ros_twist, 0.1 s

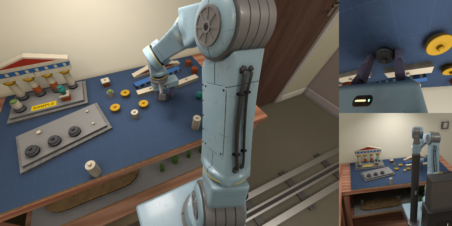R 499 -4 25, 0 0 -100, 0 100 0, 50. Base. Camera 12 155 505, 61 -25 -75, -39 -92 0

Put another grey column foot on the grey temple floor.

twist: {linear: {x: -0.003, y: -0.010, z: -0.010}, angular: {x: 0.00, y: 0.00, z: 0.00}}
gripper: {position: 0.025}
cmd_vel: {linear: {x: 0.000, y: 0.000}, angular: {z: 0.00}}
